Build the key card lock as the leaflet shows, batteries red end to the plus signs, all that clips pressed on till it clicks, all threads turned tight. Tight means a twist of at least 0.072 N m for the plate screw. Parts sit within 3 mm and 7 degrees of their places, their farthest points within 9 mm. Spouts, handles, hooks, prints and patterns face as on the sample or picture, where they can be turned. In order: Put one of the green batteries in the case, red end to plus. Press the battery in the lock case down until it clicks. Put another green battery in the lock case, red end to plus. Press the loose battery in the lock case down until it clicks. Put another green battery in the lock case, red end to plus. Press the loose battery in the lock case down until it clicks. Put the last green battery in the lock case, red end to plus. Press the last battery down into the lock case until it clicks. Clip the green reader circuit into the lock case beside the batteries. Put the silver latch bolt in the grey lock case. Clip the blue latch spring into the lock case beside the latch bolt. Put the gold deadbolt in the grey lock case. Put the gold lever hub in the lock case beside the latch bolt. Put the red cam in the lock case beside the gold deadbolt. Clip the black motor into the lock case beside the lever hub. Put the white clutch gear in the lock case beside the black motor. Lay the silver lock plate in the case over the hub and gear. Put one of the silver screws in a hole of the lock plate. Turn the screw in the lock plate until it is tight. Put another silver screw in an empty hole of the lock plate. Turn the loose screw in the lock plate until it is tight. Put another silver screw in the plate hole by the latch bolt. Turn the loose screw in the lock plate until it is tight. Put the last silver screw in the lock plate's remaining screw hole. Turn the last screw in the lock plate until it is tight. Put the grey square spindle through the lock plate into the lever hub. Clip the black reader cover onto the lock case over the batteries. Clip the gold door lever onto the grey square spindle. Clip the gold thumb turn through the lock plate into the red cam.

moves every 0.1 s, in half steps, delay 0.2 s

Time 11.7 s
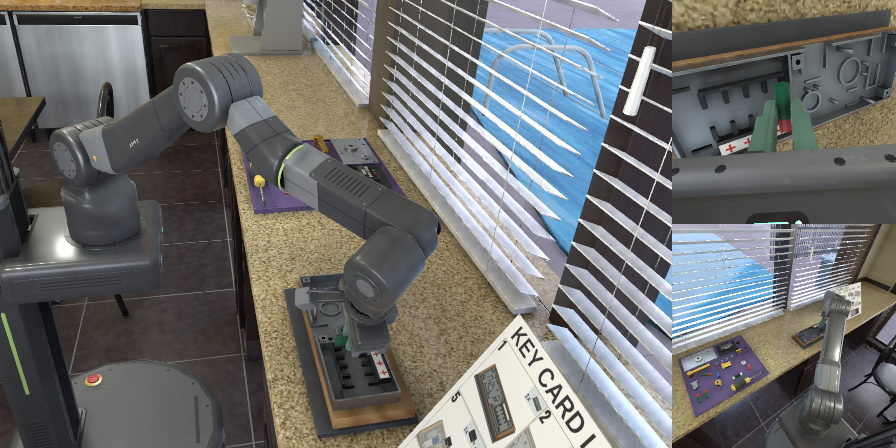C530 R511652420490589544481455587013e458567459

hold
R498498505
R497498506
hold
hold
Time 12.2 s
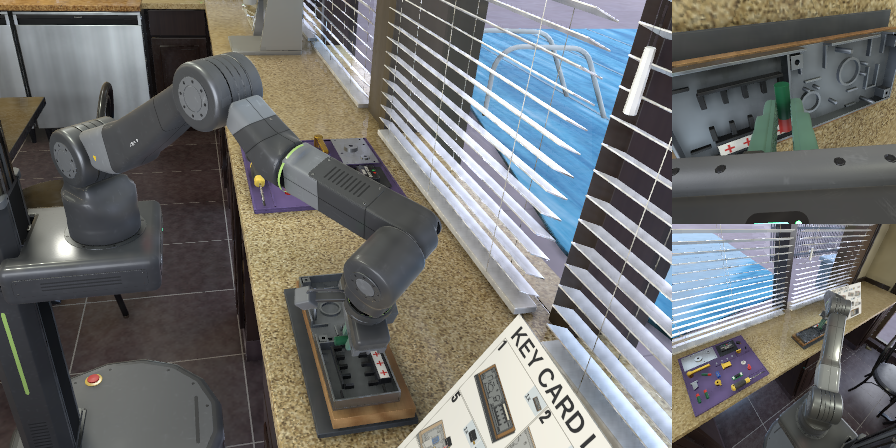C530 R511652420490589544481455587013e458567459

hold
R498504501
R498510501
R498514501
R498514501
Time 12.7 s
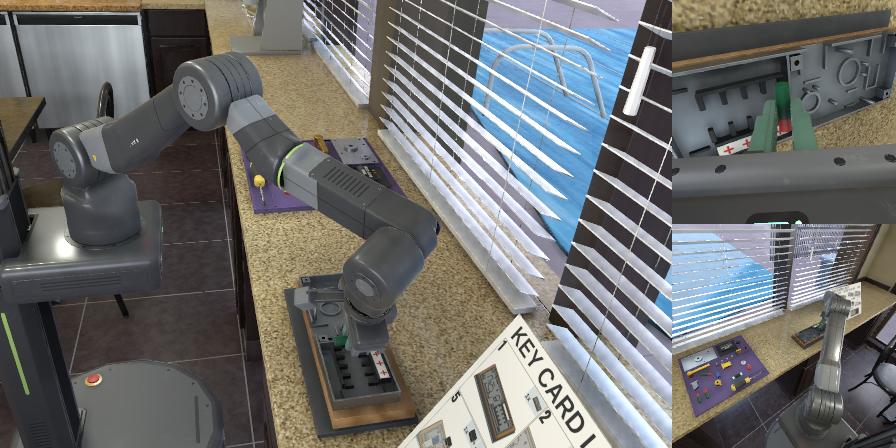C530 R511653420490589544481455587013e458567459

R498514501
R498512501
R496506502
hold
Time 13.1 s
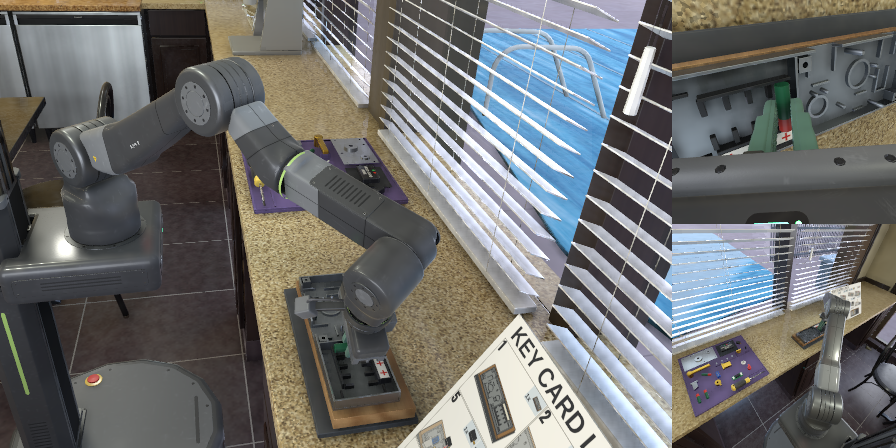C530 R511656420490589545481454587013e459569459

R496500502
hold
R496500502500500500510
R496500502500500500506
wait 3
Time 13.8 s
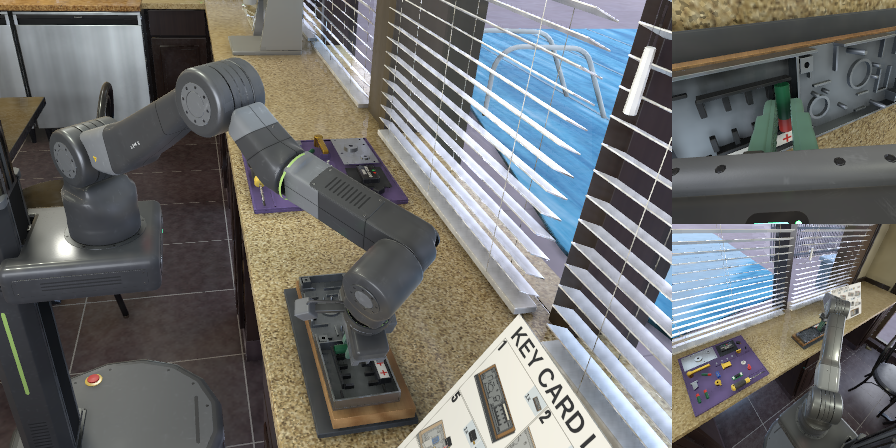C530 R511657420491589545482454587014e458569459

hold
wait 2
R500486496
R500478491497500499500
R500482491487500498500
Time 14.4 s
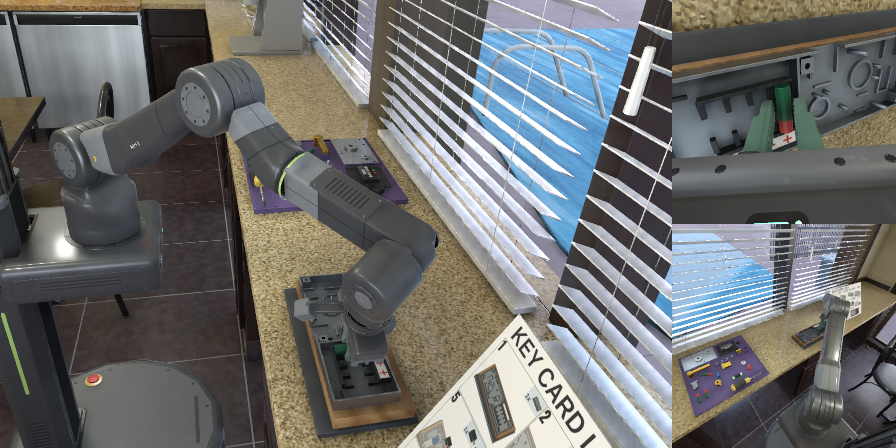C530 R511657420490589545482454587019e458569458

R499492494477500494500
R499498498469500494500
R499498498467500493500
R498498496469500494500
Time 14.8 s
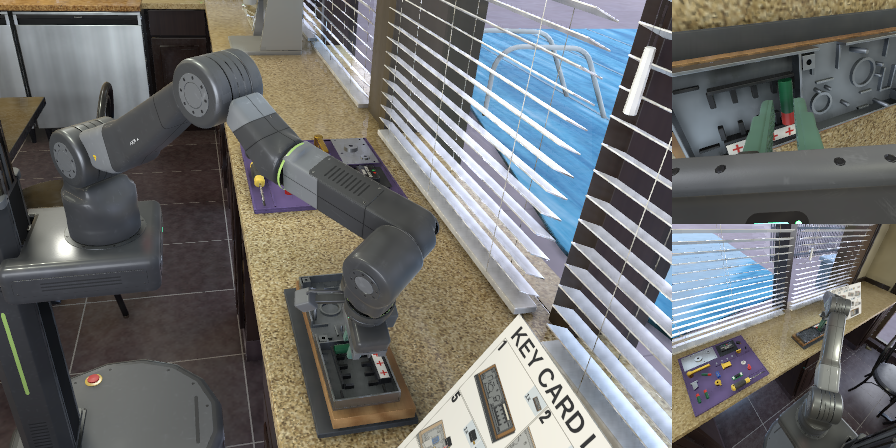C530 R512654418493594534480465592019e457562463

R498498496469500494500
R500498496469500494500
R501496497471500493500
R499502498482500496500
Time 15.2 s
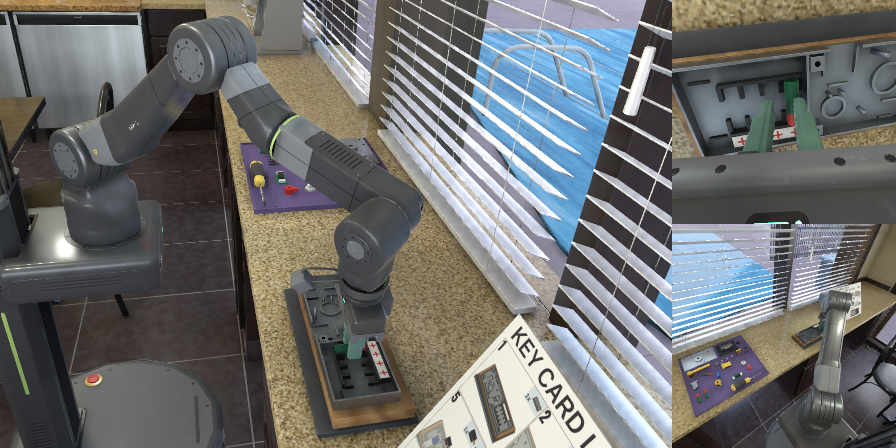C530 R512654417498599511479489597019e454553470

R497506499493500499500
R497510499
R496512502
R497514504
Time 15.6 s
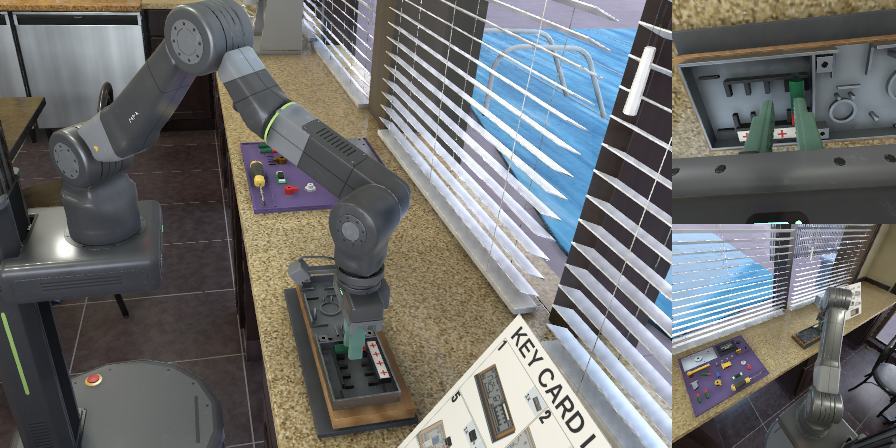C530 R512655417500600500479500598019e453551473

R497518504
R497520504
R497518504
hold
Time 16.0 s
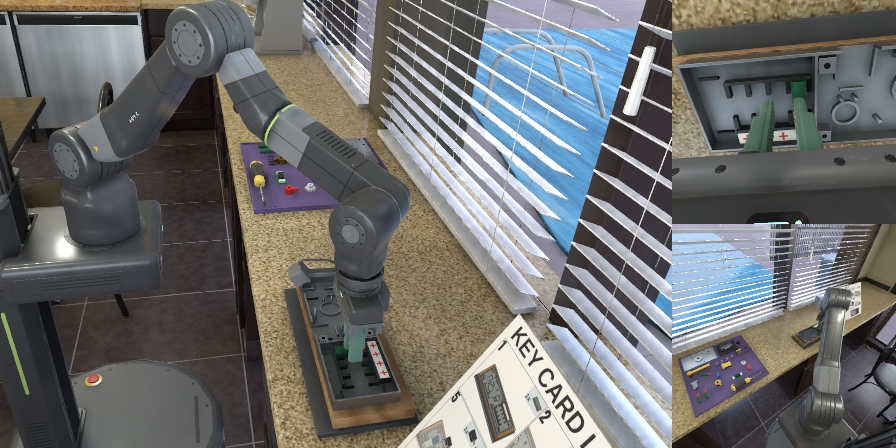C530 R512656416500600500479500598018e454552472

hold
R496498505500500500505
R497482506
R492470520
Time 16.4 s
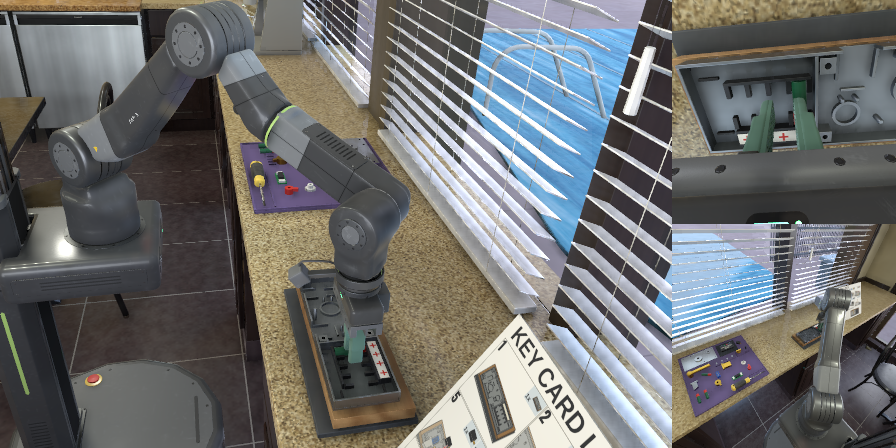C530 R512656416500600501479500598019e454552472

R488470538
R484480563
R478488582
R475492597
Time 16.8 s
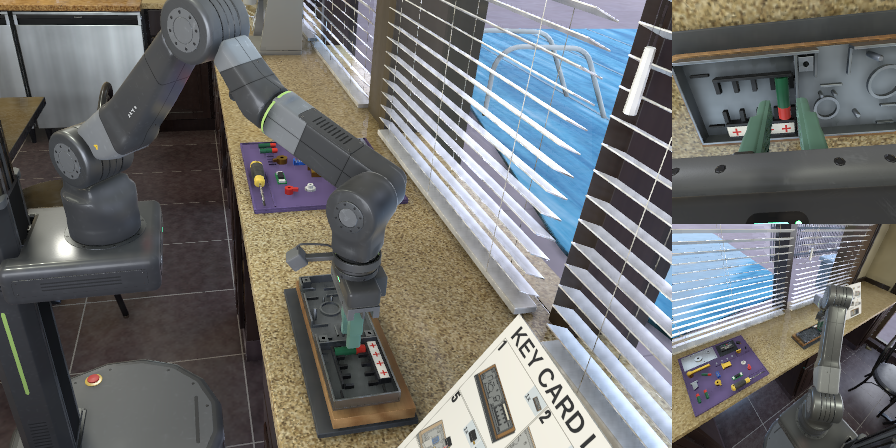C530 R511651422500600500479500598023e451547475

R474496604
R473498607
R472498608
R472498608
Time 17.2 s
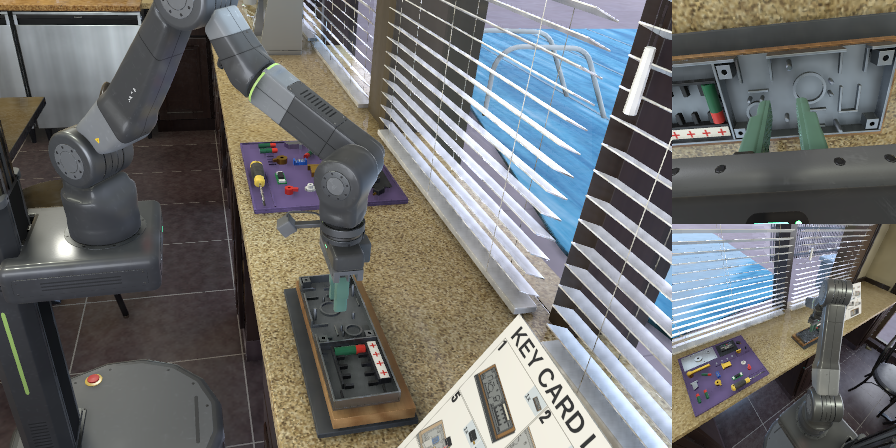C530 R506650443500600500479500598023e446538487

R472498608
R473498607
R473498607
R473498607
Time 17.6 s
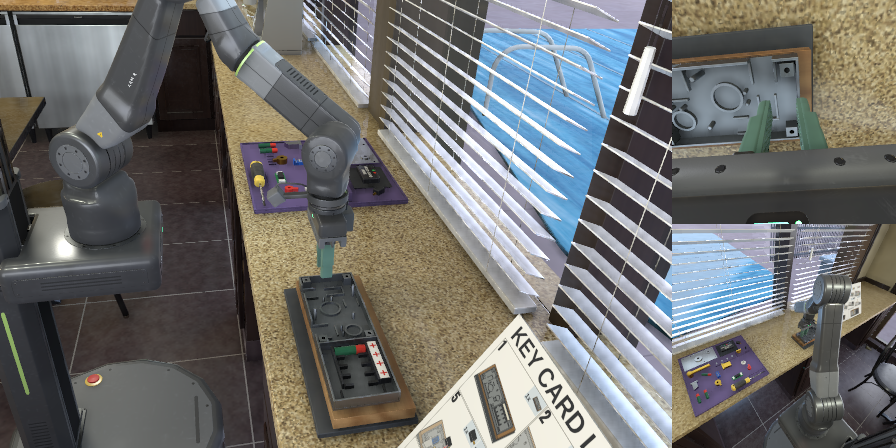C530 R499650469500600500479500598023e439529502

R472500608
R472500608
R473498607
R473498607
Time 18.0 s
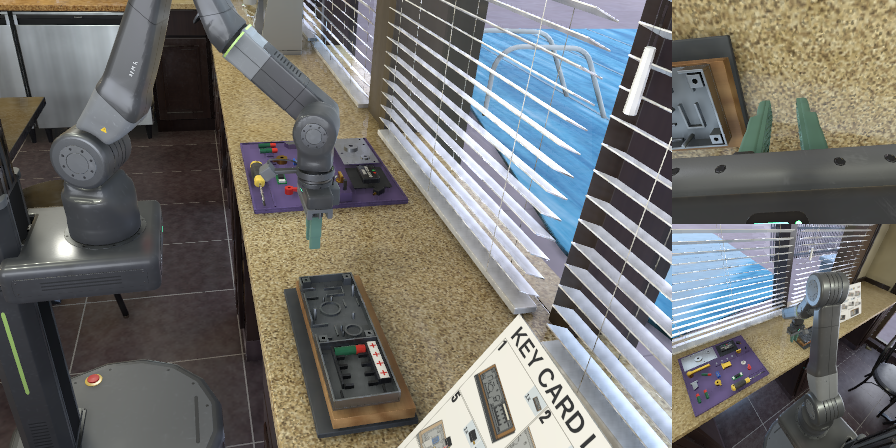C530 R493650492500600500479500598023e433524513

R473498607
R473498607
R473498607
R473500607
